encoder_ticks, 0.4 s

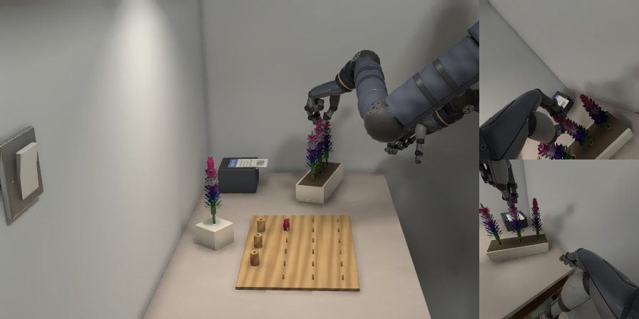R joints -33 18 -24 135 -29 -60 85, 334 -147 104, 34 37 -86, 78 -63 3, 96, tips 15 -12 123, 21 106 124, 4 106 125, -13 107 122, -28 104 102. L joints 49 9 -67 97 8 -81 59, 557 -72 212, 20 -5 -98, -96 21 -20, 5, tips 14 -37 124, 24 -56 125, 5 -57 125, -10 -43 56, -22 -42 51. Torso joints 773. Camera 115 1602 652, 36 -88 -30, -93 -37 -5
1670,2250,1773,3587,1712,1364,3014,96,15,-12,123,21,106,124,4,106,125,-13,107,122,-28,104,102,2607,2152,1289,3157,2143,1129,2718,5,14,-37,124,24,-56,125,5,-57,125,-10,-43,56,-22,-42,51,773

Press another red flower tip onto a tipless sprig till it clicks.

1674,2250,1774,3586,1716,1361,3012,96,15,-12,123,21,106,124,4,106,125,-13,107,122,-28,104,102,2598,2151,1283,3143,2139,1142,2720,0,16,-58,116,22,-45,121,6,-46,120,-10,-43,56,-21,-41,52,773
